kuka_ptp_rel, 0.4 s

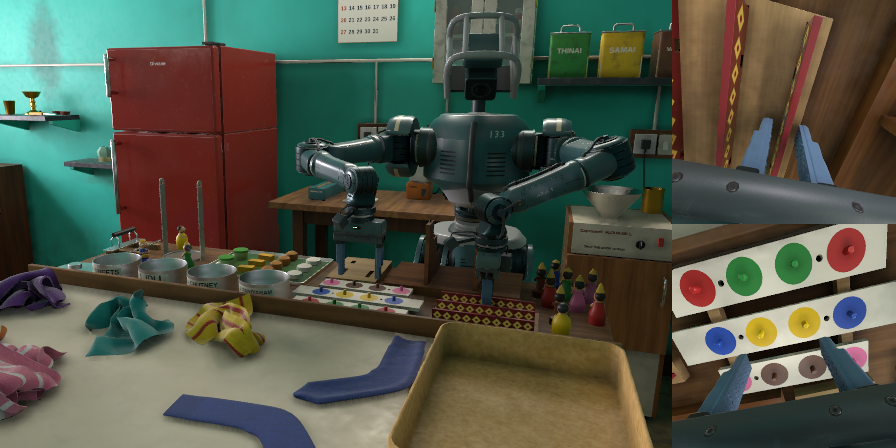R joints 87 36 -91 82 -92 87 -133, 532 -194 80, 0 0 -100, -1 -100 0, 76. L joints 95 21 -112 82 98 -71 -31, 508 90 31, 0 1 -100, -100 1 0, 26. Torso joints 327. Base. Camera 1738 170 475, -92 -32 -22, -33 94 1

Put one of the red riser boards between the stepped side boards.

L: PTP_REL {A1 -0.03, A2 -0.05, A3 0.00, A4 -0.06, A5 -0.01, A6 -0.03, A7 -0.01}
L: GRIP(0.0)
